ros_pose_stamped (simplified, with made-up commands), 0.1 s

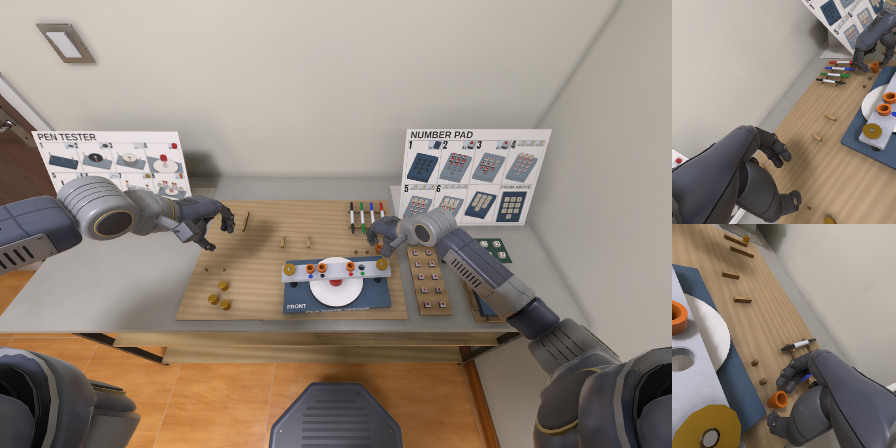R 520 -129 42, 0 0 -100, 82 57 0, 34, tips 15 22 124, 24 71 126, 6 71 125, -10 40 66, -22 39 59. L 439 262 210, 0 0 -100, -93 38 0, 38, tips 15 -20 125, 24 -74 125, 6 -73 125, -10 -40 66, -21 -39 59. Base. Head 0 52. Camera 109 1 676, 62 0 -79, 0 -100 0
right_pose: {position: {x: 0.5204, y: -0.1287, z: 0.0419}, orientation: {x: -0.461, y: -0.887, z: 0.002, w: 0.001}}
right_gripper: {position: 0.0340}
right_thumb: {thumb_x: 0.0154, thumb_y: 0.0222, thumb_z: 0.1240}
right_index: {index_x: 0.0235, index_y: 0.0714, index_z: 0.1255}
right_middle: {middle_x: 0.0062, middle_y: 0.0711, middle_z: 0.1251}
right_ring: {ring_x: -0.0098, ring_y: 0.0404, ring_z: 0.0662}
right_little: {little_x: -0.0217, little_y: 0.0394, little_z: 0.0594}
left_pose: {position: {x: 0.4387, y: 0.2620, z: 0.2104}, orientation: {x: 0.559, y: -0.829, z: 0.001, w: 0.000}}
left_gripper: {position: 0.0381}
left_thumb: {thumb_x: 0.0152, thumb_y: -0.0203, thumb_z: 0.1246}
left_index: {index_x: 0.0237, index_y: -0.0735, index_z: 0.1254}
left_middle: {middle_x: 0.0060, middle_y: -0.0732, middle_z: 0.1251}
left_ring: {ring_x: -0.0101, ring_y: -0.0404, ring_z: 0.0658}
left_little: {little_x: -0.0214, little_y: -0.0387, little_z: 0.0593}
base: {forward: 0.0000, left: 0.0000, turn_left: 0.000}
head: {pan: 0.000, tilt: 0.902}

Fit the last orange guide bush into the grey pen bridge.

right_pose: {position: {x: 0.5204, y: -0.1286, z: 0.0421}, orientation: {x: -0.461, y: -0.887, z: 0.002, w: 0.001}}
right_gripper: {position: 0.0252}
right_thumb: {thumb_x: 0.0154, thumb_y: 0.0262, thumb_z: 0.1240}
right_index: {index_x: 0.0235, index_y: 0.0664, index_z: 0.1255}
right_middle: {middle_x: 0.0062, middle_y: 0.0661, middle_z: 0.1250}
right_ring: {ring_x: -0.0099, ring_y: 0.0401, ring_z: 0.0660}
right_little: {little_x: -0.0215, little_y: 0.0394, little_z: 0.0595}
left_pose: {position: {x: 0.4388, y: 0.2622, z: 0.2103}, orientation: {x: 0.559, y: -0.829, z: 0.001, w: 0.001}}
left_gripper: {position: 0.0386}
left_thumb: {thumb_x: 0.0150, thumb_y: -0.0203, thumb_z: 0.1246}
left_middle: {middle_x: 0.0057, middle_y: -0.0733, middle_z: 0.1251}
left_ring: {ring_x: -0.0102, ring_y: -0.0404, ring_z: 0.0657}
left_little: {little_x: -0.0211, little_y: -0.0388, little_z: 0.0594}
base: {forward: -0.0001, left: -0.0001, turn_left: 0.000}
